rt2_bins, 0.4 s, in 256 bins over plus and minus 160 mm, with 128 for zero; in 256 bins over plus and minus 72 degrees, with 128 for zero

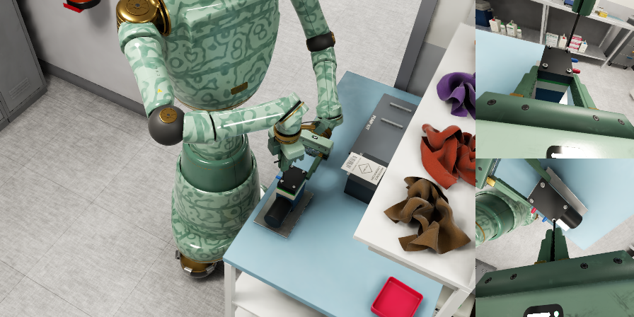R 439 -56 193, 0 1 -100, 99 -17 0, 3. L 425 18 102, 42 -87 -26, -90 -43 0, 56. Base. Camera 1093 -662 1296, -52 36 -77, 56 83 1

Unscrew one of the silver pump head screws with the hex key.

0 127 135 131 128 129 46 255 128 128 128 128 128 128 149 128 128 128
